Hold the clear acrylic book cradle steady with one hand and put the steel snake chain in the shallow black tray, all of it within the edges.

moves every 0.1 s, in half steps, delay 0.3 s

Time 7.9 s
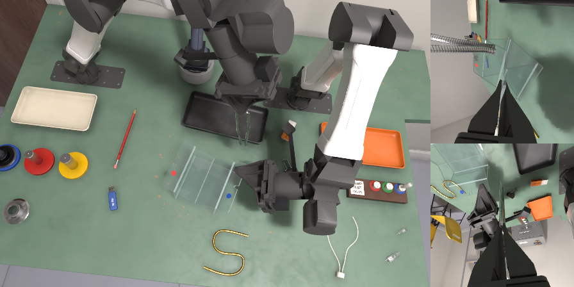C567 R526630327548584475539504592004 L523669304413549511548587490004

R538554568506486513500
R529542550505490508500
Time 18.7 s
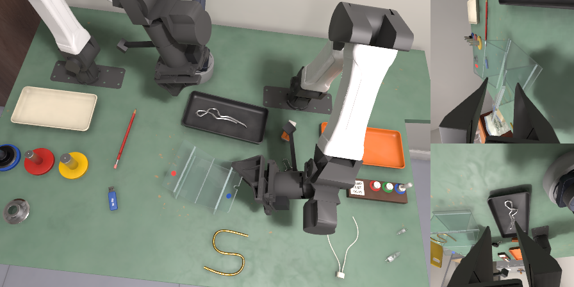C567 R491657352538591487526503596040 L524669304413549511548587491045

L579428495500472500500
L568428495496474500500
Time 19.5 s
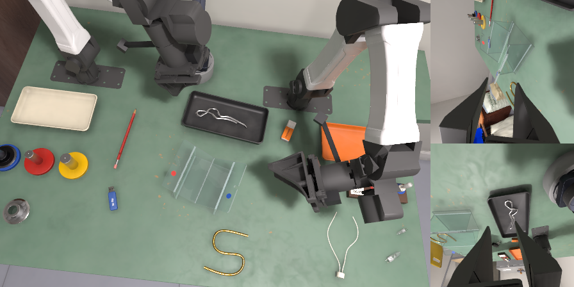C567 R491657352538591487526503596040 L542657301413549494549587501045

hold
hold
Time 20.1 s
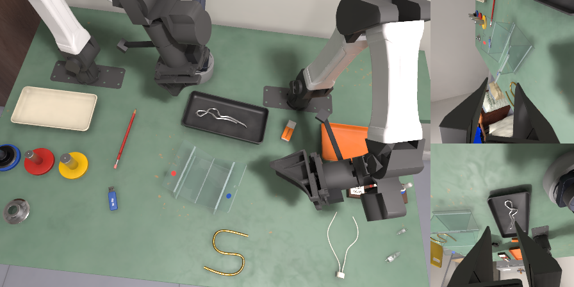C567 R491657352538591487526503596040 L542657301413549495549587503045

hold
hold
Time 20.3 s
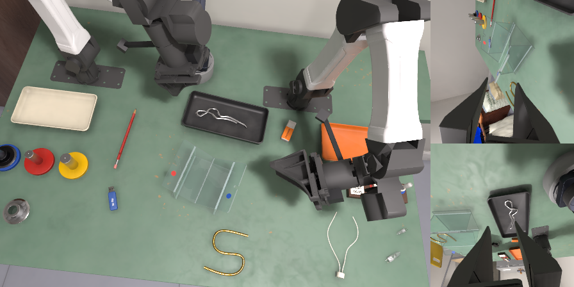C567 R491657352538591487526503596040 L542657301413549495549587503045

hold
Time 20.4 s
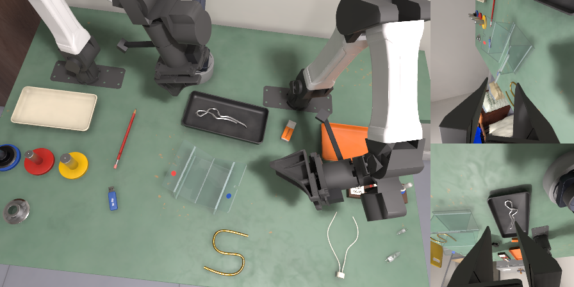C567 R491657352538591487526503596040 L542657301413549495549587503045

hold
R500484500
done
